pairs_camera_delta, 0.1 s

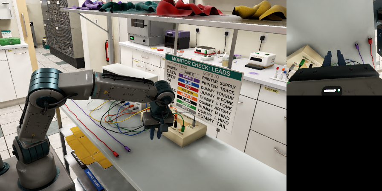R 49 163 862, -7 76 64, -98 8 -20, 19. Base. Camera 1437, 1 -92 -40

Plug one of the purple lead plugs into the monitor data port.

position x=-33 y=+4 z=+4 rotation rx=-9.5 ry=-3.0 rz=-3.5 | base forward=+0 left=+0 turn_left=+0.0
